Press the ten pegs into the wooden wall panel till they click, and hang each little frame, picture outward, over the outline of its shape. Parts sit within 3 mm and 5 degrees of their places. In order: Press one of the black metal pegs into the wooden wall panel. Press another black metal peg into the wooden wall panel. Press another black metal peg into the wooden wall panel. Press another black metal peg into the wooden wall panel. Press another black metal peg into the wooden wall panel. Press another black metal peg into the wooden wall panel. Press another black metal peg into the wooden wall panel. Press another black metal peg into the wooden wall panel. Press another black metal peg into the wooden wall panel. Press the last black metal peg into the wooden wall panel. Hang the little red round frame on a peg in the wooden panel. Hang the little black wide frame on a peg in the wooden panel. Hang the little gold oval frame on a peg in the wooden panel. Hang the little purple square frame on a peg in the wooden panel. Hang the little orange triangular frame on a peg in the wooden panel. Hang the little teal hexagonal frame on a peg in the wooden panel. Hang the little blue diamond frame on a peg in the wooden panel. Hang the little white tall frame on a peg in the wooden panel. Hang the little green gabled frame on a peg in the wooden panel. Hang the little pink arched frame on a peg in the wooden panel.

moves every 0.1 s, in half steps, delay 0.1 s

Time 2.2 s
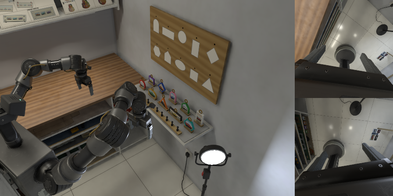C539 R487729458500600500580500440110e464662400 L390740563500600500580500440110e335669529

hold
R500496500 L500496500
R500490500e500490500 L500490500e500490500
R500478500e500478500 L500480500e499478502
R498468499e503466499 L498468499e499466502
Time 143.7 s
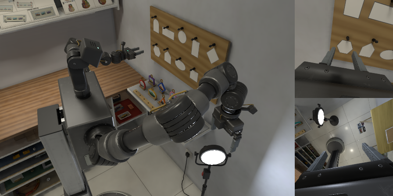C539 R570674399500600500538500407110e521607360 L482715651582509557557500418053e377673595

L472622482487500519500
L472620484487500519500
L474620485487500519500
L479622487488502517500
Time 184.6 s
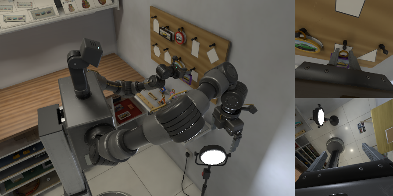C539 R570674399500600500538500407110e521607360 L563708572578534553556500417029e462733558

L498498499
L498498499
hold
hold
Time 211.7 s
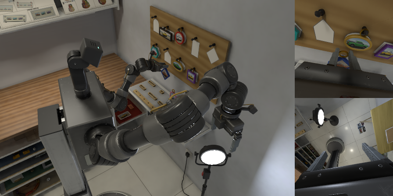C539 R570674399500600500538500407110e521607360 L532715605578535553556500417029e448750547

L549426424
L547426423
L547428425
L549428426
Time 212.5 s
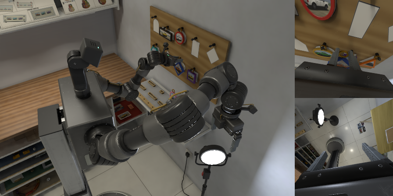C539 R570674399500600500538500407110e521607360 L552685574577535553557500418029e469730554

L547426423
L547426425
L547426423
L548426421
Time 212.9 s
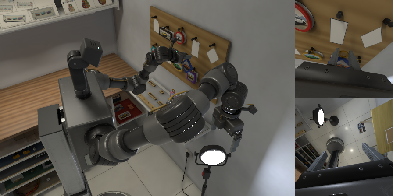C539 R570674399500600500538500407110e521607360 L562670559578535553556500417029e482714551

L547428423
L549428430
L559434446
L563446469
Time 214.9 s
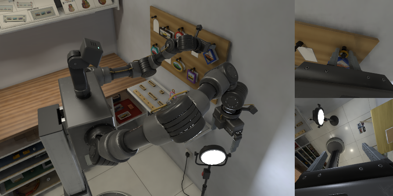C539 R570674399500600500538500407110e521607360 L589652550577535554556503417029e495683546

L503508503
L500506500
hold
hold
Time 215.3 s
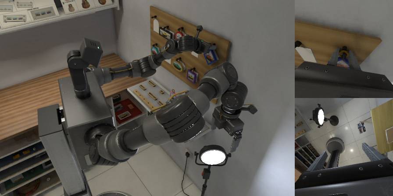C539 R570674399500600500538500407110e521607360 L590653551577534554556503417029e494683547

L500502500502500501511
hold
L500500500500500500500
hold
L495500496500500500512
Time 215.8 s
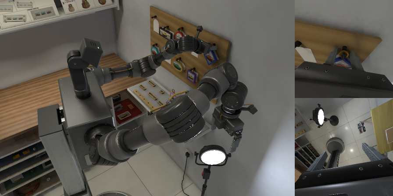C539 R570674399500600500538500407110e521607360 L590653551577534554556504417047e494683547

L472498482
L450502466
L438526458
L440556458
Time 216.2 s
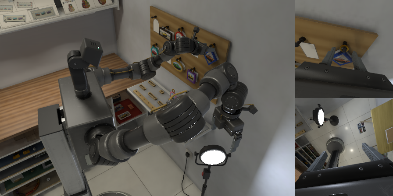C539 R570674399500600500538500407110e521607360 L582655545577534554556504417052e494690546

L461586472498500499500
L484608486e471568517
L498618495
L500620494
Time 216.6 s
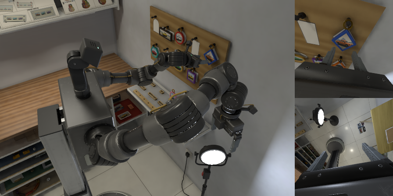C539 R570674399500600500538500407110e521607360 L577678540577534554556503417052e488703549

L498616493498500499500
L496616492
L496614492
L499618491
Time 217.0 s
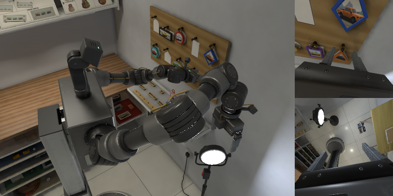C539 R570674399500600500538500407110e521607360 L576701539577534554556502417052e481707558

L500616494497500501500
L498616493
L498616493
L498616493498502499500
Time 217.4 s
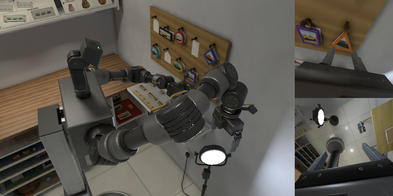C539 R570674399500600500538500407110e521607360 L576722537577534554556502417052e479705562

L498614493
L499614496
L505616498
L510614501
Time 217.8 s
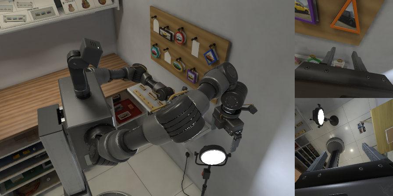C539 R570674399500600500538500407110e521607360 L577749537578534553556501417052e482703560

L514608507e520520460
L518600510e516526459
L516576510498500499500e510526465
L510554508e505522474
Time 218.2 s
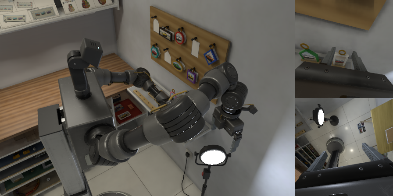C539 R570674399500600500538500407110e521607360 L580766539578534553556501417052e485708552

L505528504
hold
L500500500
hold
hold
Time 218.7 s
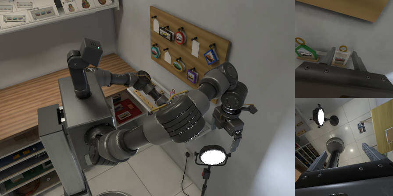C539 R570674399500600500538500407110e521607360 L581769539578534553556500417052e485709550

L515506511500500500488
L529512520
L530514523
L524510517
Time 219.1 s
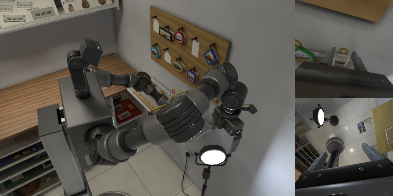C539 R570674399500600500538500407110e521607360 L585771542578534553556500417040e486711547

L513506511
hold
L500500500
L500498500500502500460
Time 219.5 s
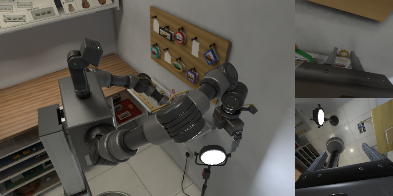C539 R570674399500600500538500407110e521607360 L587772544578534553556500417040e486711546

hold
L500500500500500500500
hold
hold
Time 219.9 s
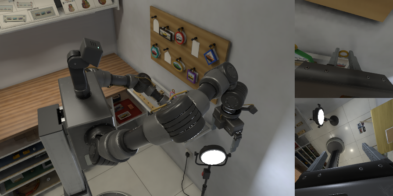C539 R570674399500600500538500407110e521607360 L587772544578534552556500417029e486711546

hold
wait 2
L501472498
L497440497497500501500
L488408492e494454549
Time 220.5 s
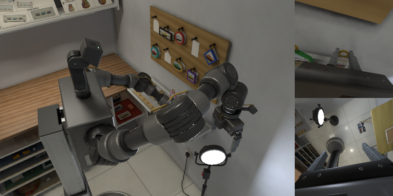C539 R570675399500600500538500407110e521607360 L587767543578535552556500417029e486709549

L475396487e488454553
L467388486
L461386491
L460386501
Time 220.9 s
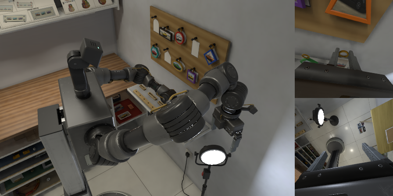C539 R570674399500600500538500407110e521607360 L580742540578535552555500417029e482702560

L463386510
L463388521
L466388531
L467390540
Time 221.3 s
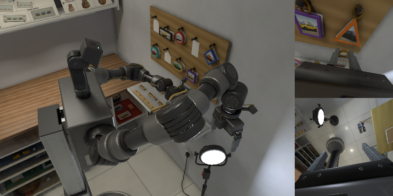C539 R570674399500600500538500407110e521607360 L572720545578535551555500417029e474706568

L469390542
L469390542
L469390542
L466390543
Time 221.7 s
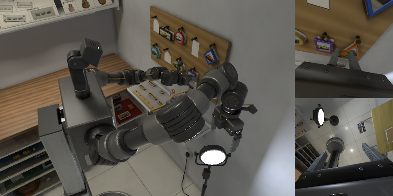C539 R570674399500600500538500407110e521607360 L566698553578535551555500416029e471718563

L466390543e531528441
L466390543e543508436
L466392543e550486441
L466392543e554468449
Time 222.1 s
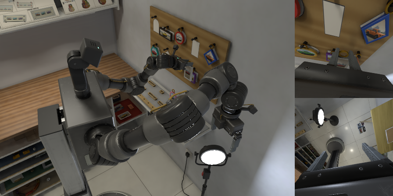C539 R570674399500600500538500407110e521607360 L560678561578535551555500417029e479721550

L470394545e553450461
L486402548e546436484
L506412551e531428508
L522442546e515440524
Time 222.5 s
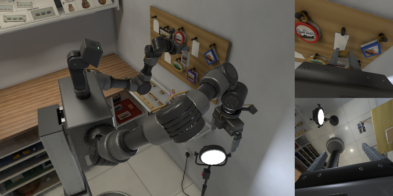C539 R570674399500600500538500407110e521607360 L557659570578535552555500417029e488709545

L528470537e503460528
L519490519e497482520
L506496506501500498500e497496508
L501498498
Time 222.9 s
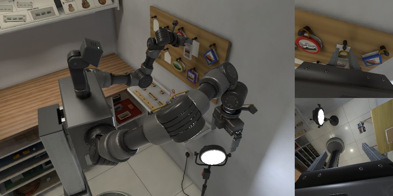C539 R570674399500600500538500407110e521607360 L561655575578535552556500417029e488704549

hold
hold
hold
hold
L511500510
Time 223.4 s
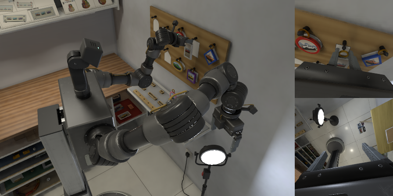C539 R570674399500600500538500407110e521607360 L561655575578535552556500417029e488704549

L524500517
L531500521
L531502521
L524502517
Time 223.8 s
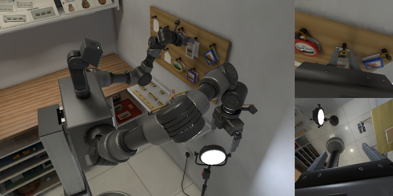C539 R570674399500600500538500407110e521607360 L567655579578535552556500417029e487701554

L516504510
L507506504
L502508501
L500508500
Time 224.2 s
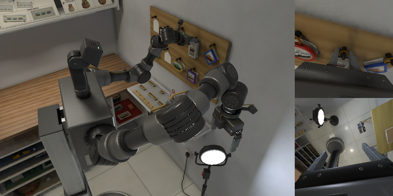C539 R570674399500600500538500407110e521607360 L569656580578535552556500417029e486700556

hold
hold
L500500500500500500511
hold
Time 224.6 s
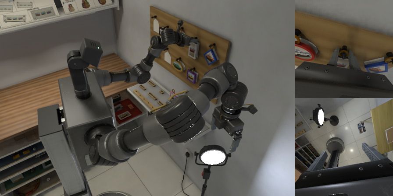C539 R570674399500600500538500407110e521607360 L569657580578534552556500417031e485701556

hold
hold
L494498498500500500512
L474498483
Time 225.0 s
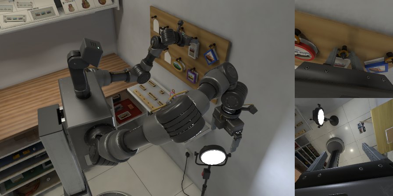C539 R570674399500600500538500407110e521607360 L569657580578534552556500417047e485701556

L452502467
L439524456
L439554456
L459584471
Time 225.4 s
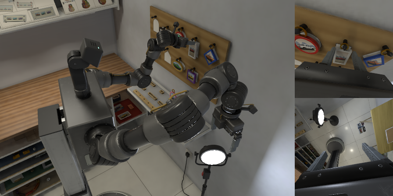C539 R570674398500600500538500407110e521607360 L558662572578534552555500417052e486712548

L483604488
L497616497
L499616497
L498614495
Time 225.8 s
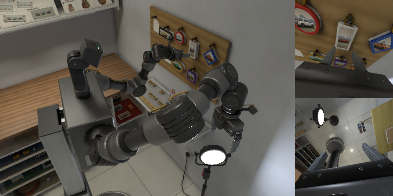C539 R570674399500600500538500407110e521607360 L556681571578534553556500417052e472726554

L496612492
L499608491
L499608491
L500604494e446416596
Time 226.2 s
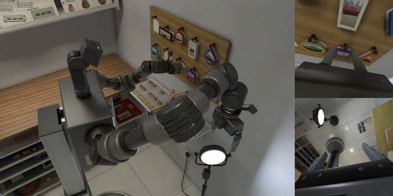C539 R570674399500600500538500407110e521607360 L556703569578534553556500417052e455723573

L499602496e465408577
L499600496e482418553
L498600495e497444527
L498602495e511460510
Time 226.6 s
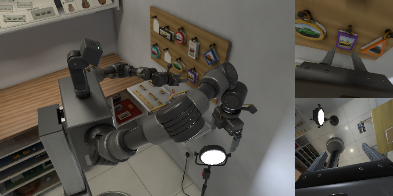C539 R570674399500600500538500407110e521607360 L556724568578534553556500417052e450705585

L497608497
L500612500
L506612502502500501500
L511612504e534526467
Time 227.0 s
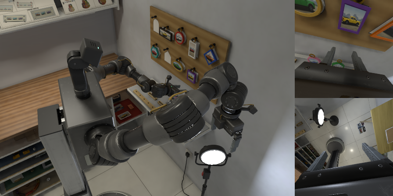C539 R570674399500600500538500407110e521607360 L555746568578534552556500417052e457703583

L516606508e527540465
L518594510e515544467
L516572508e512538472
L513548506
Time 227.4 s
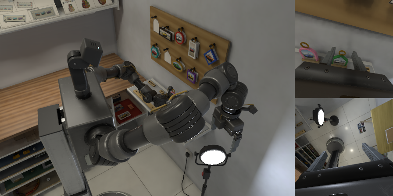C539 R570674399500600500538500407110e521607360 L559767569578534553556500417052e461711576

L505522504
hold
hold
hold
hold
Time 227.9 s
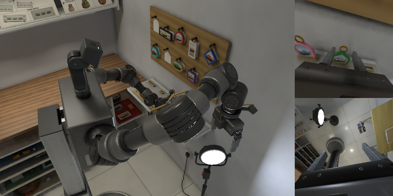C539 R570674399500600500538500407110e521607360 L560771570578534553556500417052e462713575

L513506511500500500488
L527512520
L530512523
L526510517
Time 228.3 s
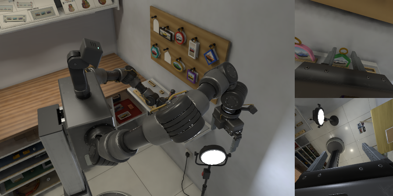C539 R570674399500600500538500407110e521607360 L564773573578534553556500417040e463715573

L514504509
hold
hold
L499500502498500499460
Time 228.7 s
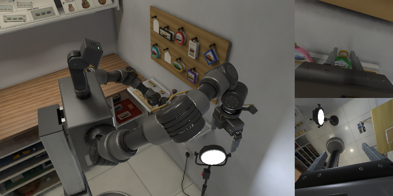C539 R570674399500600500538500407110e521607360 L566773574578534553556500417040e463715572

hold
hold
hold
hold
hold
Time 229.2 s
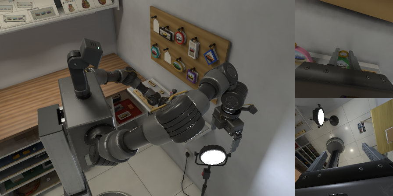C539 R570674399500600500538500407110e521607360 L566773575578534552556500417029e463715572

L501472498
L498442495501502503500e493464525
L488412492e485448539
L473398487e479448543
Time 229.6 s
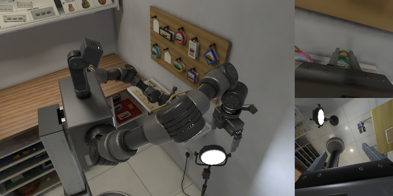C539 R570674399500600500538500407110e521607360 L565764574578535552555501417029e461709577

L461392491e465452547
L451394500e452456549
L444402523e436462550
L439410543
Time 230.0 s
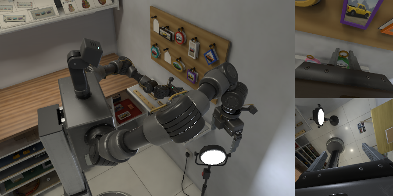C539 R570674399500600500538500407110e521607360 L556743574578535552555501417029e451700587

L439422562
L439432572
L439438580e409470537
L439442585e412458533
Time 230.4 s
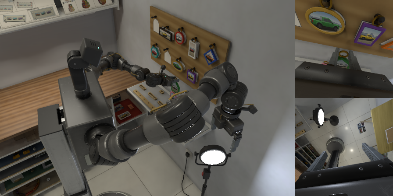C539 R570674399500600500538500407110e521607360 L543728588578535552555501417029e433696595

L439444585e414454528
L439444585e414458521
L440444583e419458515
L439444585e418456512
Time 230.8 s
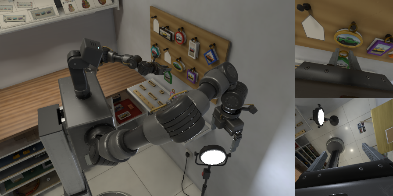C539 R570674399500600500538500407110e521607360 L531717605578535552555501417029e415687600

L440442583e422456507
L444444584
L460446586
L485454581
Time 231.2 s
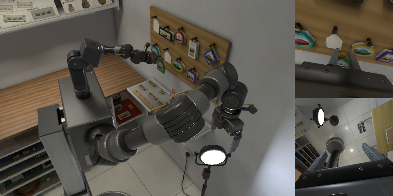C539 R570674399500600500538500407110e521607360 L520705622578535552555500417029e401679600

L510468565
L526484543
L521494520
hold
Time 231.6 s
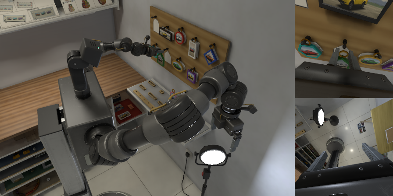C539 R570674399500600500538500407110e521607360 L523701632578535552555500417029e404678601

hold
hold
hold
hold
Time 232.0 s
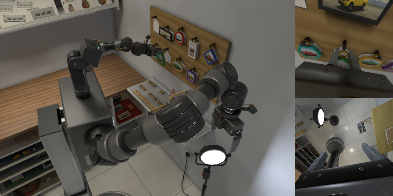C539 R570674399500600500538500407110e521607360 L522701632578535552555501417029e404678601

hold
L503500499
hold
L507498504
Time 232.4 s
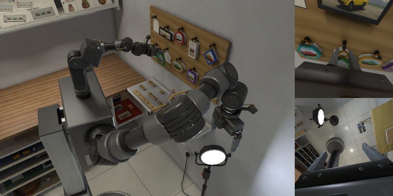C539 R570674399500600500538500407110e521607360 L523701632578535552555501417029e404679601

L519498513
L528498518
L531500521
L528500518
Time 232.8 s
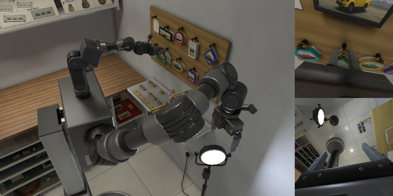C539 R570674399500600500538500407110e521607360 L528701635578535552555501417029e409679601

L521502513
L510504508
L503508503
L502508501
